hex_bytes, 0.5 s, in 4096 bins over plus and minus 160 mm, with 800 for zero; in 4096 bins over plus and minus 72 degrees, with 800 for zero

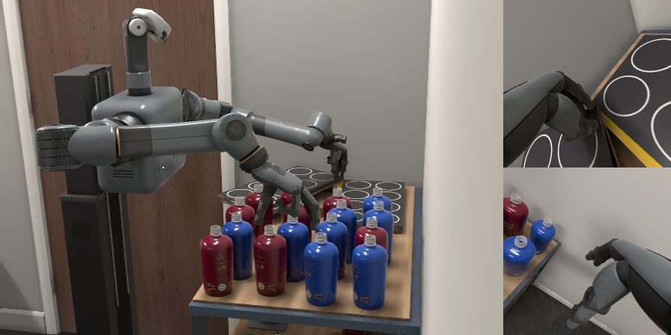R 56 527 1338, 0 100 0, 98 0 -21, 96, tips 17 -13 122, 29 106 123, 6 107 125, -13 40 67. L 281 726 2287, 0 100 0, -55 0 -84, 18, tips 17 -30 123, 25 -64 124, 6 -64 125, -13 -40 67. Base. Camera 803, -1 29 96, 100 3 0

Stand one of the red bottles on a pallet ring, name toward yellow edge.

80080080080080080000080080080080080080080080080080080080090973D7E5800800800CEA800800800800800800800800800800800800800800800
